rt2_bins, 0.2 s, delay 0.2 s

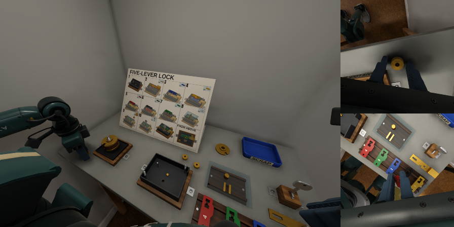R 253 -148 174, 14 14 -98, 74 -67 1, 12. L 231 464 14, 0 -1 -100, 45 89 -1, 40. Base. Head 24 34. Camera 110 36 400, 75 34 -57, 41 -91 0

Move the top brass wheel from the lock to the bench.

0 128 128 128 128 128 128 254 128 128 147 128 128 108 93 128 128 128 128 128
